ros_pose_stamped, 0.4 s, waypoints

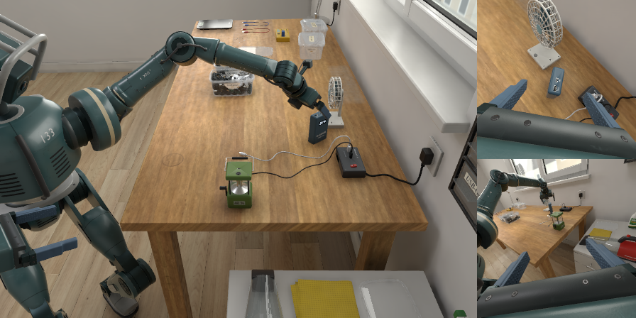R 401 -37 212, 6 96 -27, 100 -5 2, 110. L 400 787 142, 7 63 -77, 99 -10 1, 110. Camera 1038 -123 761, -60 53 -60, 69 73 -3
right_pose: {position: {x: 0.4014, y: -0.0374, z: 0.2123}, orientation: {x: -0.575, y: -0.552, z: -0.443, w: 0.409}}
right_gripper: {position: 0.1100}
left_pose: {position: {x: 0.3997, y: 0.7870, z: 0.1416}, orientation: {x: -0.698, y: -0.630, z: -0.255, w: 0.224}}
left_gripper: {position: 0.1100}

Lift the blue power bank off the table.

right_pose: {position: {x: 0.4014, y: -0.0375, z: 0.2123}, orientation: {x: -0.575, y: -0.552, z: -0.443, w: 0.409}}
left_pose: {position: {x: 0.4016, y: 0.8054, z: 0.1223}, orientation: {x: -0.702, y: -0.625, z: -0.259, w: 0.223}}
left_gripper: {position: 0.0700}
